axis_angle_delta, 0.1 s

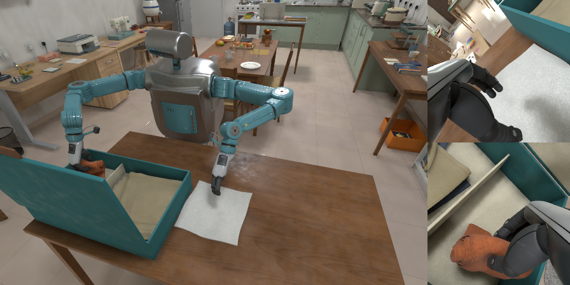R 599 -231 910, -34 0 -94, 94 0 -34, 11, tips 9 32 123, 20 56 125, 5 59 125. L 529 347 902, 0 0 -100, -100 0 0, 64, tips 15 -7 124, 21 -86 125, 4 -86 126. Base. Camera 1136 541 1592, -75 -26 -60, -31 95 -2

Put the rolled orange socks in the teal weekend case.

right position: -0.9 0.0 -0.8; rotation: 0.02 1.00 0.00 2.9; gripper: 0.0; thumb: 0.7 1.8 -0.5; index: 0.0 -1.2 -0.5; middle: 0.0 -0.5 -0.2
left gripper: 6.4; thumb: 0.0 0.0 0.0; index: 0.0 0.0 0.0; middle: 0.0 0.0 0.0
